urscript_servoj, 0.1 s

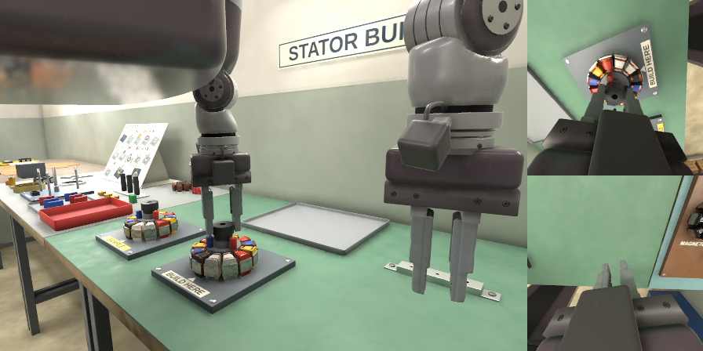R joints 18 44 29 120 -2 -13 -45, 295 -264 112, 0 1 -100, 48 -88 0, 19. L joints -35 16 79 91 0 -6 -71, 230 70 87, 0 0 -100, -96 28 0, 36. Torso joints 857. Base. Camera 18 -406 259, 52 84 -17, 85 -53 -2
servoj([0.3109, 0.7714, 0.5014, 2.0981, -0.0279, -0.2321, -0.7797]) # right
rq_move(202) # right
servoj([-0.6099, 0.2841, 1.3771, 1.5849, 0.0013, -0.1065, -1.2418]) # left
rq_move(157) # left
set_torso([0.857])
set_base([0.000, 0.000, 0.0000])

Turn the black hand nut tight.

servoj([0.3103, 0.7779, 0.5029, 2.0930, -0.0268, -0.2350, -0.7801]) # right
servoj([-0.6014, 0.2978, 1.3756, 1.5728, -0.0359, -0.0975, -1.7280]) # left
rq_move(185) # left
set_torso([0.859])
